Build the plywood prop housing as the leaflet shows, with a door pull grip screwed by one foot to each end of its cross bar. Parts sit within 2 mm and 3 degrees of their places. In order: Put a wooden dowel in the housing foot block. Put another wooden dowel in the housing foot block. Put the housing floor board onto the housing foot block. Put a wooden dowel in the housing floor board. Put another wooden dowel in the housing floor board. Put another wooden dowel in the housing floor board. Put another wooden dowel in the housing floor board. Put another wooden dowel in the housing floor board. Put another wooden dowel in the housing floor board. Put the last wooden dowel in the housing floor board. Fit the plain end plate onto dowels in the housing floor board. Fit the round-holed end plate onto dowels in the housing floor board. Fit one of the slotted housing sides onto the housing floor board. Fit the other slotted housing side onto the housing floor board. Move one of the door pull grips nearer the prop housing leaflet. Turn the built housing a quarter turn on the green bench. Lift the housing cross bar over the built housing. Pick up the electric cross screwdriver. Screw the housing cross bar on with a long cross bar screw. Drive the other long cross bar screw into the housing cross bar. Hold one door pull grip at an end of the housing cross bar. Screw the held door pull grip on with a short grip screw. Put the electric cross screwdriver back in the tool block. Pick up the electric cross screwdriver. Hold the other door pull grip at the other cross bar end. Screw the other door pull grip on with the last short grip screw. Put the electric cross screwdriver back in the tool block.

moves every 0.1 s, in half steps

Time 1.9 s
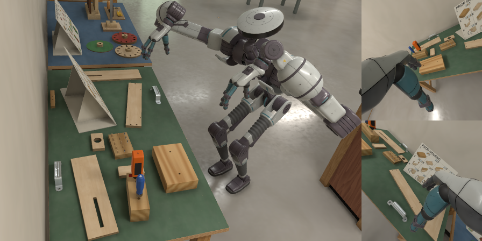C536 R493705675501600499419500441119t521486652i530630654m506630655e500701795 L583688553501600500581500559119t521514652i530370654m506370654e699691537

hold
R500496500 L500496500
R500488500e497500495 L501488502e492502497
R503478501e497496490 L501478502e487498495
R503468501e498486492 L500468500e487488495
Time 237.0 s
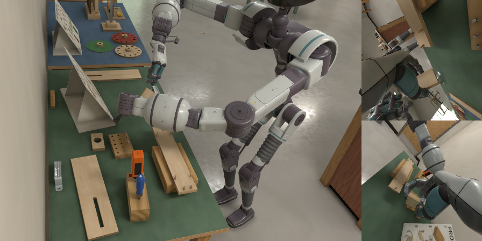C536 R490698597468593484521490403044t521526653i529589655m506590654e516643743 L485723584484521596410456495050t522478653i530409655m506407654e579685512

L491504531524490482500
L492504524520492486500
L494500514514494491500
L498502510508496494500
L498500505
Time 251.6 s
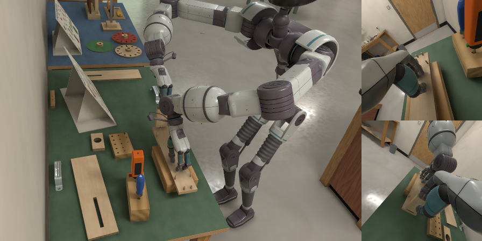C536 R508718579505599485531484406029t521533653i530581654m506583654e503651721 L526748509499600497445502584028t522461650i530411653m506414653e597642485

R494542496 Lt499506502i500503501m500498501
R492546497i500504502 Lt499508502i500502501m500497501
R492550497m500502501 Lt499509502i500501501
R493554499i500505502 Lt499510502m500497501
R493558499508500503500 Lt499511502
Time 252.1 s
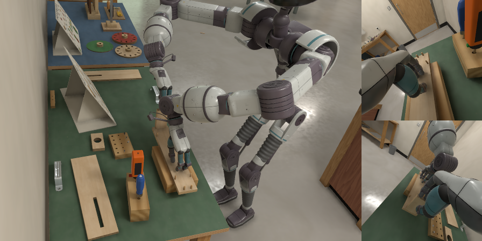C536 R508720578506598483530482406028t521533653i530581653m506582654e503654721 L526748509499600497445502584028t523461651i530412654m506413653e597642485

R493558499i500506503m500503502 Li499499500m500497501
Ri500507503
hold
Ri500508503m500504502 Lt498511503i499499501
R493552499511500504500
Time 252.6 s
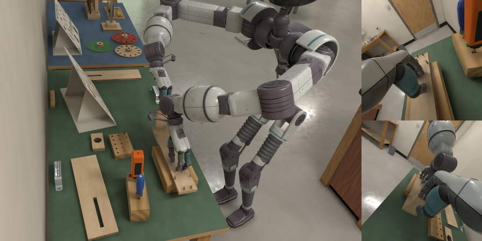C536 R508720579506598482530481407028t521533653i530581654m506582654e504654722 L526748509499600497446502584030t523462651i530411653m506413653e597643485

R497526499505500502500i500509503
R499496498503500501500m500504502
R500470496503500501500
R498444492501500502500t500499500m500502501
R500430496494498505500t500495500i500501499m500503499
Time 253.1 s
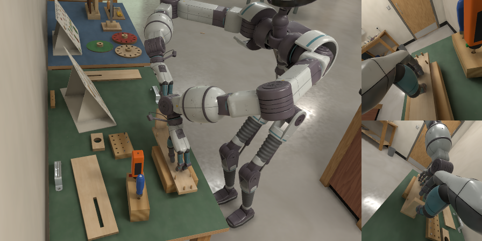C536 R509712578506598480530479407035t521533653i530590657m506587656e504653724 L526748509500600498445502584030t522462651i529412654m506412653e597642484

R500434500486494507500t500492500i500502498m500505498e512482525
R500450500475494508500t500489500i500506498m500508498e520498537 L499534503504500498500t500511502
R503470496467494509500t500488500i500509499m500510499
R505484493464498508500t500488500i500511500m500511500
R506482486461500506500t500488500i500511500m500511500
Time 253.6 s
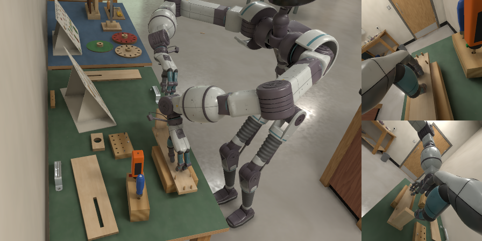C536 R510700577499590456536459416062t521517653i530600655m506600654e509653733 L525748509499600497445502584031t522463651i529411654m506412653e597642485

R502474477461506503500t500488500i500511500m500511500
R495468471462512498500t500488500i500511500m500511500
R480460463465516492500t500488500i500511500m500512500
R466456457469520486500
R447454450474524483500
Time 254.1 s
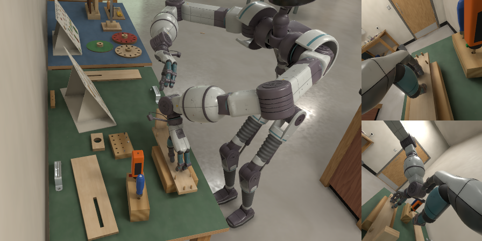C536 R507688568496573432523434428095t521500653i530615655m506616654e512661736 L525748509499600497445502584032t522463651i529411654m506411653e597642485

R435460447479528479500 L499530503
R423468446484530476500 L501512502504502498500
R418478449488530475500 L501490502502502499500
R411488454492530475500 L500460500498500501500e507470497
R409498459499530474500 L500434500t500504501m500499500e511458495
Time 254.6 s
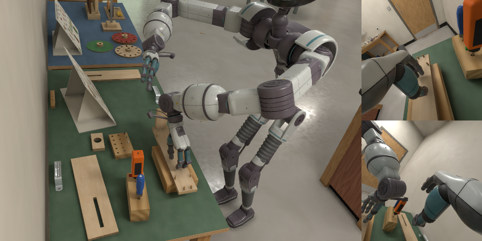C536 R489681556493567426493426433096t521499653i530616655m506616654e506651726 L525744509499600497446502584042t522472653i530410654m506411654e598640484

R410510465501530475500e472428442 L504434503498500501500e510460497
R410524470503532474500e476438441 L505456502t500501500
R409542473508532474500 L500480500
R408554475510532475500
R413562480513532476500
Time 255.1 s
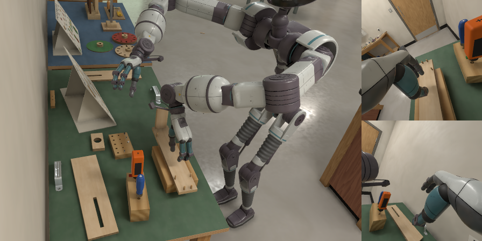C536 R464689548491573432457435437096t521499653i530616655m506616654e500636711 L526734509499600496446503584044t522474653i530410654m506410654e600633484

R417570484514532478500
R424574490516530479500e486442416
R429582494519530480500e488446410
R434584496520532482500e491458416
R438598501523532482500e491478416
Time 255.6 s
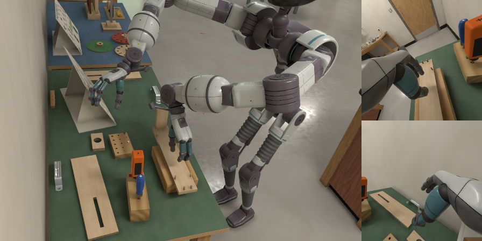C536 R447707546490582444433453443096t521499653i530616655m506616654e496625692 L526734509499600496446503584044t522474653i530410654m506410654e600633484

R444596504524530484500e491490418
R450594506524530484500e493500421
R459596511526528485500e494508423
R465594510529528486500e495518425
R469590510529526486500e497520424
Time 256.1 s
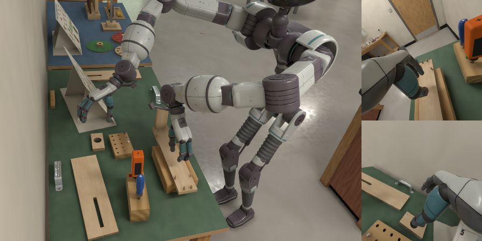C536 R434733550492594467413477456096t521499653i530616655m506616654e494627673 L526734509499600496446503584044t522474653i530410654m506410654e600633484

R476586509532526487500e499526423
R479576508532524489500e500534431
R486566507532522489500e502540439
R491552504529518491500e501546451
R496536502523514493500e501540460
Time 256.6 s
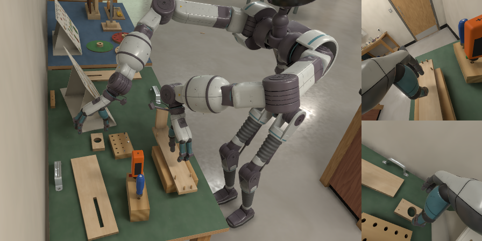C536 R430749552498600493405496469096t521499653i530616655m506616654e494635657 L526734509499600496446503584044t522474653i530410654m506410654e600633484

R500524500515510495500e501532475
R499510498510506497500e501524488
R500506500506502499500e499522498
R501506502e497520504
L500500500
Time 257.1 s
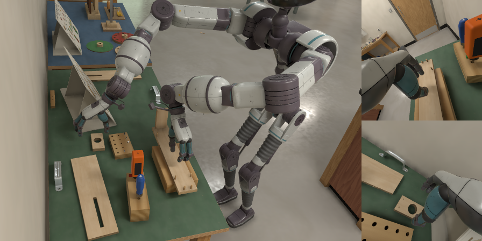C536 R430752553500600500404500473096t521499653i530616655m506616654e494642655 L526734509499600496446503584044t522474653i530410654m506410654e600634484

R500502500500500500500
hold
hold
hold
hold
R502508495501500497500e500512496
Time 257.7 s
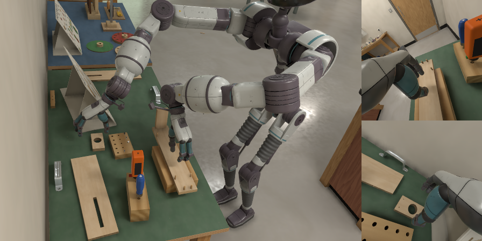C536 R430752552500600500404500473096t521499653i530616655m506616654e494642655 L526734509499600496446503584044t522474653i530410654m506410654e600633484

R504514489503500492500e501524493
R506516488503500492500e501530493
R503512492502500495500e500524496
R502508495501500497500e501516497
R504508498501500497500
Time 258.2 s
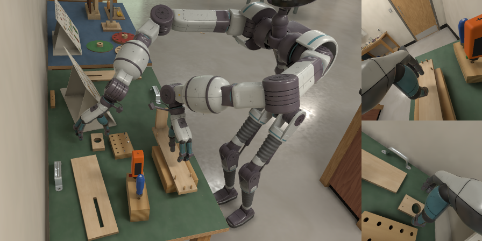C536 R431755550505600502404506473096t521499653i530616655m506616654e494648653 L526734509499600496446503584044t522474653i530410654m506410654e600634484

hold
hold
hold
hold
R499512498
R497524499
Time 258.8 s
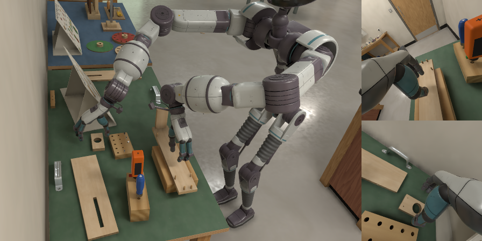C536 R431756550506600502404506473096t521499653i530616655m506616654e494649653 L526734509499600496446503584044t522474653i530410654m506410654e600633484

R499530498
R497526499
R500522500
R500518500
R500510500
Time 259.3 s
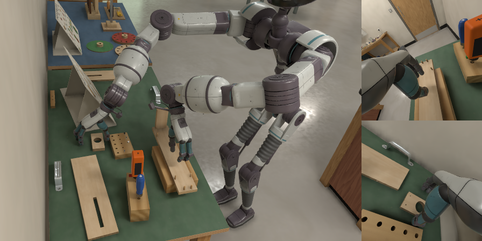C536 R431762550506600502404506473096t521499653i530616655m506616654e495653652 L526734509499600496446503584044t522474653i530410654m506410654e600633484

R500506500
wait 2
Rt500502500i500499500m500498500
Rt500506500i500496500m500495500
Rm500495500
Rt500505500i500495500m500495500
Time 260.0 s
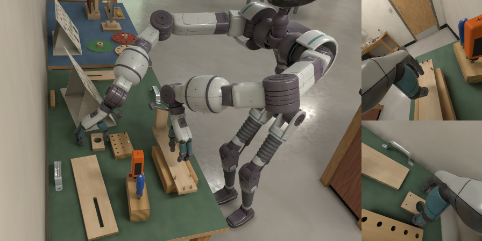C536 R431763550506600502404506473088t521504653i530613655m506613654e495654651 L526734509499600496446503584044t522474653i530410654m506410654e600633484

Rt500505500i500495500m500495500
hold
Rt500507500i500497500m500498500
Rt501515500i500492500m500496500
R500502500t501521499i500488500m500493500
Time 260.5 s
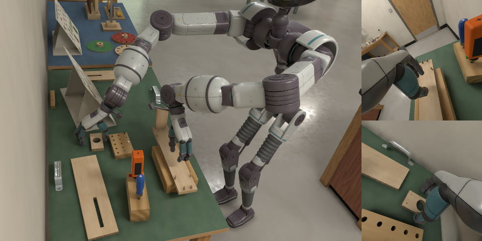C536 R431763550506600502404506473075t521512653i530606655m506608654e495654651 L526734509499600496446503584044t522474653i530410654m506410654e600633484

R500502500499502503500t500497500i500501500m500500501
R503504501498500505500t500489500m500502500e500494500
R503504501497500508500m500504500
R503504501497500508500t500494500
hold
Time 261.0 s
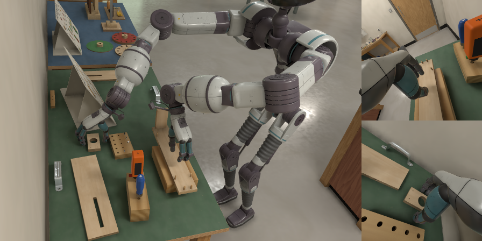C536 R431764550501600500404501473078t522509653i530607655m506607654e495653652 L526734509499600496446503584044t522474653i530410654m506410654e600633484

hold
hold
Rt500503500i500499500m500498500
Rt500506500i500495500m500495500
hold
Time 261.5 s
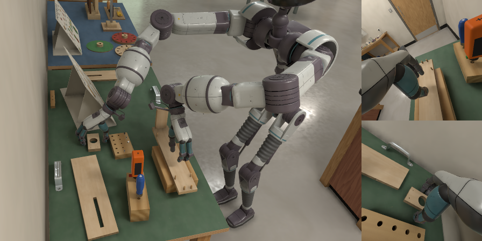C536 R431764550501600500404500473072t522512653i530604655m506604654e495653652 L526734509499600496446503584044t522474653i530410654m506410654e600633484

Rt500505500i500495500m500495500
Rt500504500i500495500m500495500
Rt500504500i500495500m500495500
Rt500504500i500495500m500495500
Rt500504500i500495500m500495500
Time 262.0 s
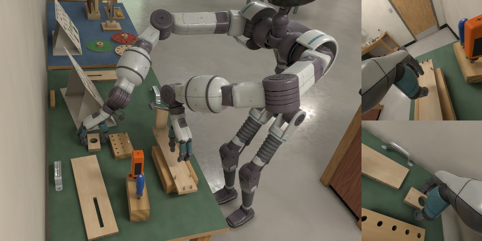C536 R431764550501600500404501473059t522518653i530597655m506597654e495653652 L526734509499600496446503584044t522474653i530410654m506410654e600633484

Rt500504500i500495500m500495500
Rt500504500i500495500m500495500
Rt500504500i500495500m500495500
Rt500503500i500497500m500499500
Rt500512498i500493499m500497499
Rt501521496i500488497m500495498
Rt501524496i500485497m500493498
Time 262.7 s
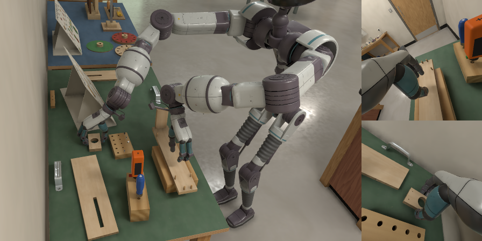C536 R431764550501600500404501473050t522522653i530592655m506593654e495653652 L526734509499600496446503584044t522474653i530410654m506410654e600633484

Rt502524496i500483497m500491498
hold
Rt502524495
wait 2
R500486500 L487486500505508502500
R500470500 L471470500511514504500
R500444500e496462511 L453450503515520508500
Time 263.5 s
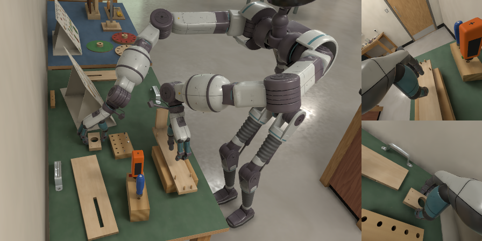C536 R431761550500600500404500473049t521522653i530592655m506592654e495652653 L523731509498600500450499586044t522474653i530410654m506410654e601632483

R502428499498500501500 L440442504519526511500
R506422499489502501500 L427434504521530512500
R513432500478504500500 L418436504523530511500e504480500
R523450498470506501500 L410440508523528511500e496482506
R530462492463508502500 L406440507521528512500e489488510
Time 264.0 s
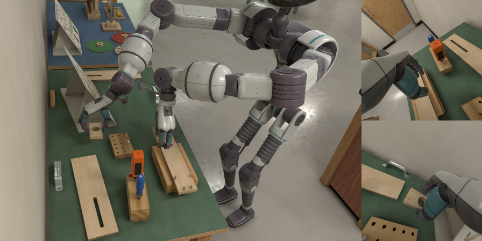C536 R434744549499599486403496476049t521522653i530592655m506592654e493644664 L503716512492598520473479594044t522474653i530410654m506410654e602627483

R537470484463508502500 L403444507522528514500e484494512
R538476482463508502500 L403452507524530513500
R538468477463510502500e500528547 L402454505522530514500
R536468478463510502500e502532546 L407462505522528514500
R536464478461510503500e503538539 L414474506522528514500
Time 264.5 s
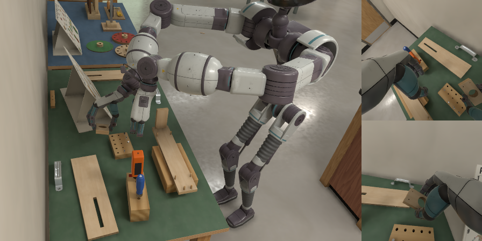C536 R442736544495591459402488486049t521522653i530592655m506592654e493649677 L481704514491592539498461592044t522474653i530410654m506410654e595628488

R537464480463510502500 L422482504522528514500
R541464478463512502500 L437490503519524513500
R543466479463512502500 L454498502516518510500
R548466479464514504500 L470500501511512508500
R547468482465514506500e508550507 L483500502507508505500
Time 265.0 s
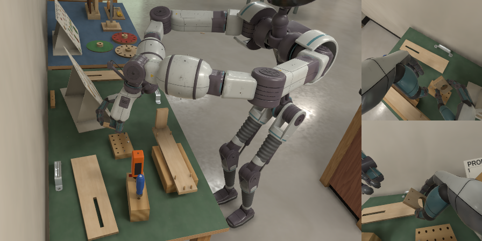C536 R453724537486571431402483503049t521522653i530592655m506592654e494661685 L464700516494582556521446581044t522474653i530410654m506410654e589635492

R543476484471512505500 L491500500504504503500
R535482485478508504500 L496502500
R523490489483506502500
R514496493489504501500
hold
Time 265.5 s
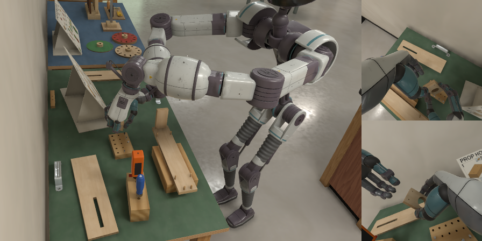C536 R461719533478557421403482513049t521522653i530592655m506592654e496669684 L462700516494581558523445580044t522474653i530410654m506410654e588636493

R504500498498500501500e503516501
R502500499e504516503
hold
hold
Rt503524495
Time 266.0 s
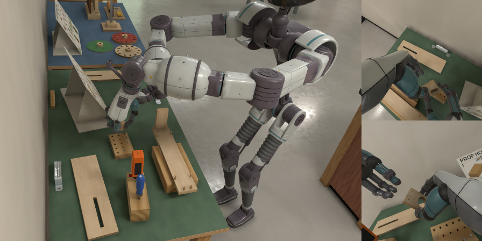C536 R461719533478556420403482514049t521522653i530592655m506592654e496671685 L462700516494582558523445580044t522474653i530410654m506410654e588635493

hold
hold
L497512512
L495526522502498499500
L494536529
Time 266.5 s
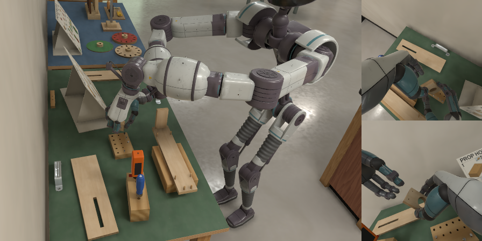C536 R462719533478556420403482514049t522522653i530592655m506592654e496672685 L462702518494581558523445580044t522474653i530410654m506410654e587637493

L493534528e495510507
L496530524
L499526521
L499520516
L499514512
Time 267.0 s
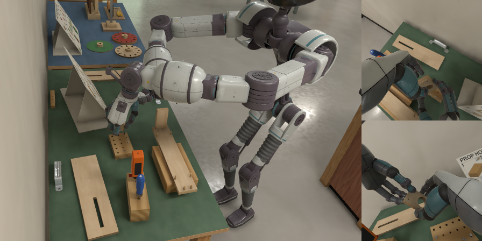C536 R462719533478556420403482514049t522522653i530592655m506592654e496672685 L461710524494581558522444580044t522474653i530410654m506410654e585640495

L498508505
hold
hold
L500500500t500499500i500501500m500501500
Lt500495500i500505500m500504500
hold
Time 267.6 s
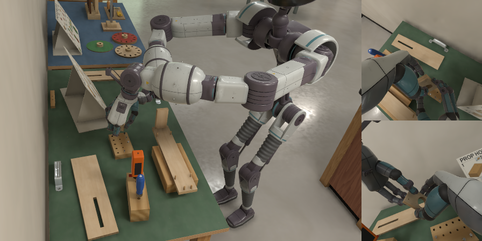C536 R462719533478556420403482514049t522522653i530592655m506592654e496672685 L461711525494581558522444580039t522472653i530413654m506412654e585641495

Li500505500m500504500
Lt500497500i500505500m500504500
Lt500497500m500504500
Lt500497500i500505500m500504500
Lt500497500i500505500m500504500
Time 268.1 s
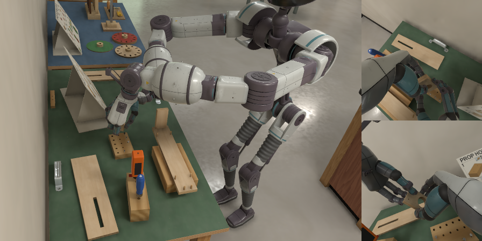C536 R462719533478556420403482514049t522522653i530592655m506592654e496672685 L461711525494581558522444580029t522467653i529419655m506417654e585641495

Lt499496500i500505500m500504500
Li500505500m500504500
Lt500496500i500505500m500504500
Lt500496500i501500500m500504500
Lt500496500i500499500m500504500
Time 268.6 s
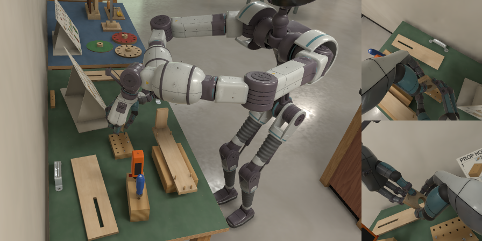C536 R462719533478556420403482514049t522522653i530592655m506592654e496672685 L461711525494581558522444580017t521461653i530424655m506424654e585641495

L501500502t500496500m500504500
Lt500496500m500499500
Lt500497499i500504499m500501499
Lt501490497i500509497m500504498
Lt502483494i500514495m500508497
Lt502481493i500514495m500508497
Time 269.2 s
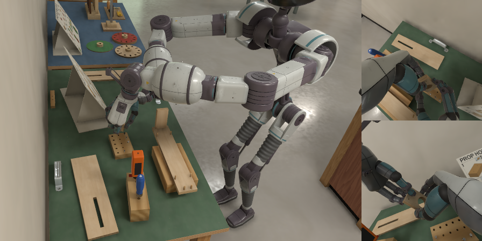C536 R462719533478556420403482514049t522522653i530592655m506592654e496672685 L461711525494581558522444580014t522459653i530425654m506424654e585641495

hold
hold
Li499513496
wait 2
Rt501512498i499492498m500496499
Rt499500500i500499500m500499500
Rt500499500i500501500m500501500
hold
Rt501500500i500501500m500501500
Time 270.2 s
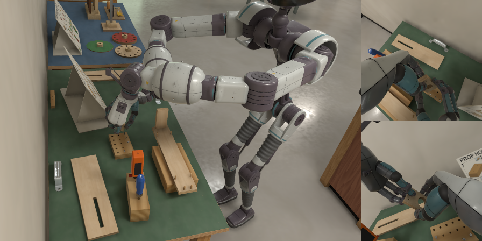C536 R461719533478556420403482514053t522520653i530593655m506593655e496671685 L461711525494581558522444580012t522458652i529425654m506425654e585641495

Ri500501500m500502500
Rt500496500i500505500m500506500
Rt499492500i500510500m500508500
Ri500508500
Rt499497500i500504500
